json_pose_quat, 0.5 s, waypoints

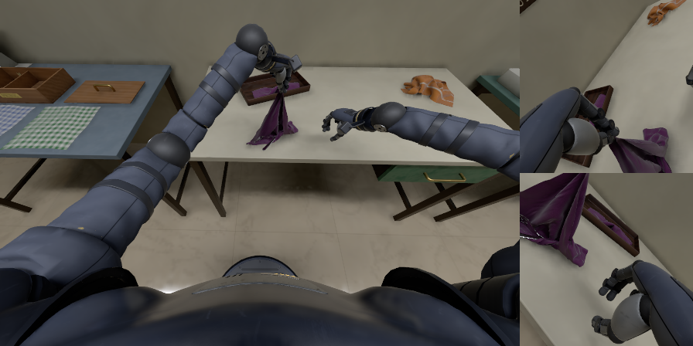R 595 -263 936, 16 6 -99, 93 34 17, 30, tips 15 24 124, 23 70 125, 7 69 125, -10 40 66, -21 39 60. L 677 -79 1062, 17 -12 -98, -80 57 -21, 0, tips 12 -43 124, 23 -45 124, 7 -53 127, -10 -43 56, -22 -42 51. Base. Head 0 57. Camera 120 0 1402, 54 0 -84, 0 -100 0
{"right": {"position": [0.595, -0.263, 0.936], "rotation": [0.049, 0.572, 0.816, 0.068], "gripper": 0.030, "thumb": [0.015, 0.024, 0.124], "index": [0.023, 0.070, 0.125], "middle": [0.007, 0.069, 0.125], "ring": [-0.010, 0.040, 0.066], "little": [-0.021, 0.039, 0.060]}, "left": {"position": [0.677, -0.079, 1.062], "rotation": [0.048, -0.456, 0.884, -0.094], "gripper": 0.000, "thumb": [0.012, -0.043, 0.124], "index": [0.023, -0.045, 0.124], "middle": [0.007, -0.053, 0.127], "ring": [-0.010, -0.043, 0.056], "little": [-0.022, -0.042, 0.051]}, "base": [0.000, 0.000, 0.000], "head": [0.000, 1.001]}

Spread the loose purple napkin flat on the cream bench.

{"right": {"ring": [-0.010, 0.041, 0.066]}, "left": {"position": [0.693, -0.086, 1.080], "rotation": [0.066, -0.454, 0.879, -0.134], "thumb": [0.019, -0.072, 0.111], "index": [0.019, -0.034, 0.118], "middle": [0.004, -0.035, 0.117], "ring": [-0.010, -0.044, 0.056], "little": [-0.021, -0.042, 0.051]}}
